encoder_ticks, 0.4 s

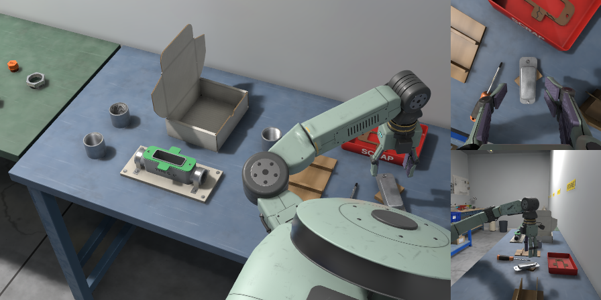R joints -63 107 77 99 72 100 -72, 706 87 96, 0 1 -100, 52 -86 0, 70. Torso joints 589. Base. Camera -361 -51 1249, 60 33 -72, 44 -90 -5
1337,3260,2920,3179,2864,3186,1234,70,589,0,0,2048

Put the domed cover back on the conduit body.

1350,3259,2922,3170,2860,3188,1239,70,589,0,0,2048
